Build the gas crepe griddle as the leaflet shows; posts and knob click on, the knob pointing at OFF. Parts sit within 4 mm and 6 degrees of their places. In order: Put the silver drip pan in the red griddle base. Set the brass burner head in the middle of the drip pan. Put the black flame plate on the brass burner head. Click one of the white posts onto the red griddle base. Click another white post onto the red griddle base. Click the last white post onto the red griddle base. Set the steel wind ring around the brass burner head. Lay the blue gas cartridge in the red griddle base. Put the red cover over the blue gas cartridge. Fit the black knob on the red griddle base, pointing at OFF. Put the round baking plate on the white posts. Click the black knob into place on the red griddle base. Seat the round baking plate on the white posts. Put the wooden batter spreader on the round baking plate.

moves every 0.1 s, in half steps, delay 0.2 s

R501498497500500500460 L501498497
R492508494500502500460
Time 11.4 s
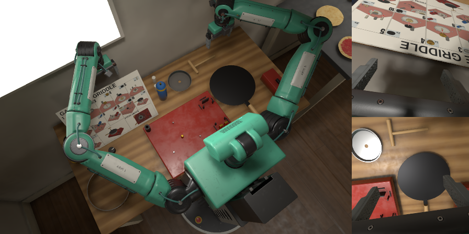C570 R542750439501600499582500557110e631708414 L410754392500600500418500442110e409712299

R479522488501502502460
R465552482500510506460
R453590478499524515460e491524518
R448614477497534522466e496534520
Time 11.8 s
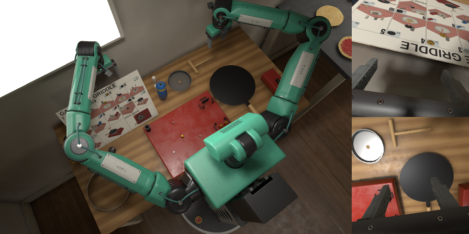C570 R538756437499600499584502554049e629709415 L410754392500600500418500442110e409712300

R448620475496540525500e494538521
R445624474492542526500e489544525
R443624475490540527500e483546527
R446622476491536524500e475546527
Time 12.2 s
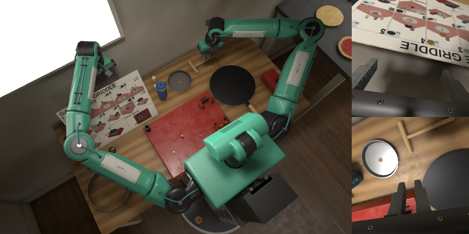C570 R526783431482598498595518527015e628717420 L410754392500600500418500442110e409712300

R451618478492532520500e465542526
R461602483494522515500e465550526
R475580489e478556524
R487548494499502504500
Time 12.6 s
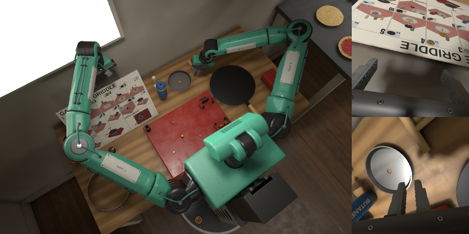C570 R515809427468595498595532503015e621726425 L410754392500600500418500442110e409712300

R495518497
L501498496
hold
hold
